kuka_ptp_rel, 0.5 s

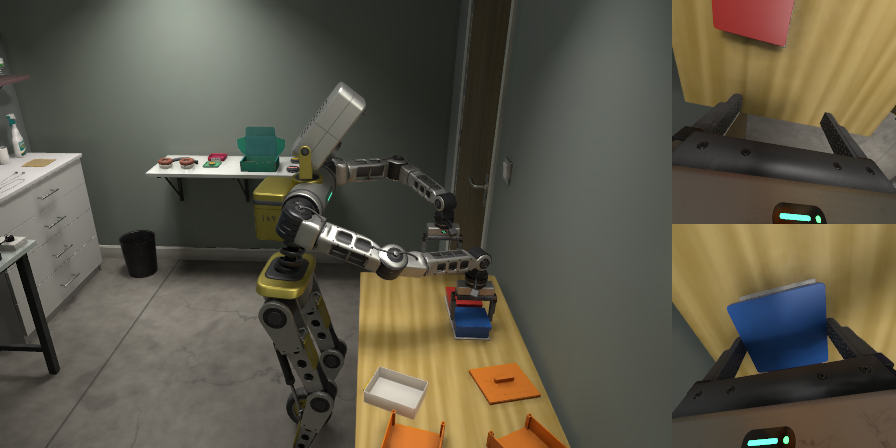R joints 67 2 -62 35 -124 86 -68, 588 -96 853, 0 0 -100, -99 -11 0, 108. L joints 87 34 -97 88 88 -81 -30, 490 154 932, 0 0 -100, -99 -11 0, 110. Torso joints 446. Base. Camera 393 -1514 1801, -15 90 -41, 99 17 -1

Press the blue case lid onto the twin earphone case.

R: PTP_REL {A1 -0.32, A2 -0.47, A3 -0.20, A4 -1.17, A5 -0.07, A6 -0.92, A7 -0.44}
R: GRIP(90.0)
L: PTP_REL {A1 -0.02, A2 -0.06, A3 0.00, A4 -0.14, A5 0.03, A6 0.00, A7 -0.08}
